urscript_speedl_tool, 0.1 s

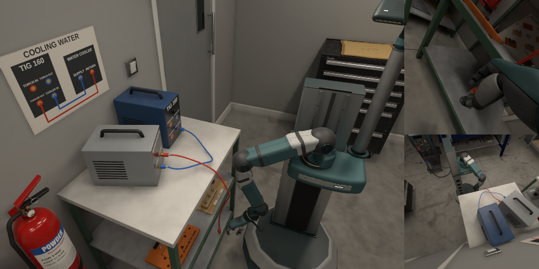R 137 1317 856, -13 99 2, -99 -13 -6, 19, tips 15 23 124, 15 71 126, 6 43 74. Base. Camera 1725, -2 59 81, 100 3 0

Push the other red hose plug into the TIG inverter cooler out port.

speedl(in_tool([-0.037, -0.001, 0.010, -0.02, 0.27, 0.55]), a=5)
rq_move(205)
set_thumb([0.000, 0.000, 0.000])
set_index([0.000, 0.000, 0.000])
set_middle([0.000, 0.000, 0.000])
set_base([0.000, 0.000, 0.00])
